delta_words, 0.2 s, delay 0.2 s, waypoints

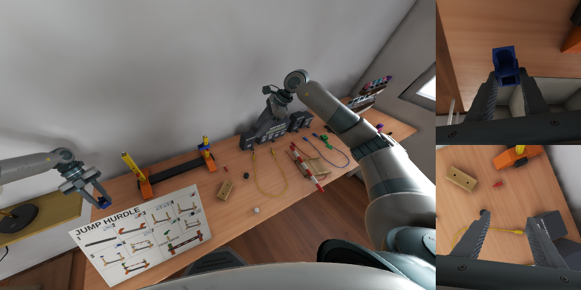R 193 478 525, -34 94 4, 9 0 100, 60. L -532 686 251, 38 85 -36, 74 -4 68, 35. Base. Head -9 48. Camera 789, 0 75 66, 100 0 0

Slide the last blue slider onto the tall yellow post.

R right 0 tipaway 0 L right 18 up 43 away 27 tipaway 6 cw 19 tipleft 2 close 35 B500500500 E496501
